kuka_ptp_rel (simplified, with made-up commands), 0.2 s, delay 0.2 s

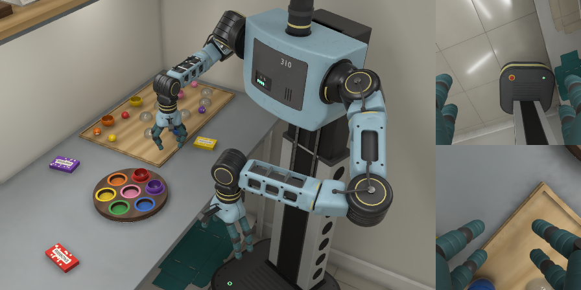R joints -48 41 20 135 42 -88 45, 238 -352 60, 1 1 -100, 89 -46 0, 48, tips 19 -32 131, 19 32 131, -19 32 131, -19 -32 131. L joints 56 45 -72 113 -114 93 -26, 411 151 136, 0 0 -100, 0 -100 0, 112, tips 19 66 131, 19 -66 131, -19 -66 131, -19 66 131. Torso joints 776. Base. Camera 986 787 1051, -52 -61 -59, -77 64 2

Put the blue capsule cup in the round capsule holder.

R: PTP_REL {A1 -0.81, A2 -7.93, A3 5.20, A4 -1.31, A5 0.50, A6 -0.67, A7 -10.15}
R: GRIP(48.5)
L: PTP_REL {A1 -0.02, A2 -0.12, A3 -0.05, A4 -0.23, A5 -0.05, A6 -0.06, A7 -0.10}
